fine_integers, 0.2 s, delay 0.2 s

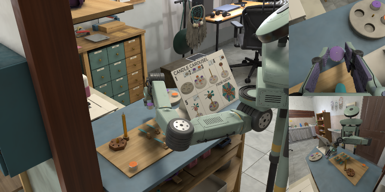R 737 -187 96, 33 -52 -79, -84 -54 0, 36. Base. Camera 271 1162 883, 31 -83 -46, -95 -31 -7
73667,-18719,9634,23743,-12937,8203,3639,0,0,0

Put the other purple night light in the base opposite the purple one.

73381,-23948,9571,20879,-16108,7328,2353,-5,18,-1
